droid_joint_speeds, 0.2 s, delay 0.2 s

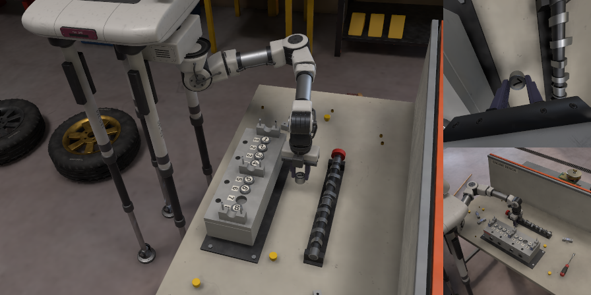R joints -28 97 92 109 84 86 9, 666 -209 898, 0 0 -100, 100 1 0, 33. Torso joints 622. Base. Camera 891 -1220 1997, -32 66 -68, 93 34 -11

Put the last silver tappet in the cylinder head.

[0.34, 0.21, -0.24, -0.03, -0.29, 0.16, -0.35, 0.80, 0.000, 0.000, 0.000, 0.00]
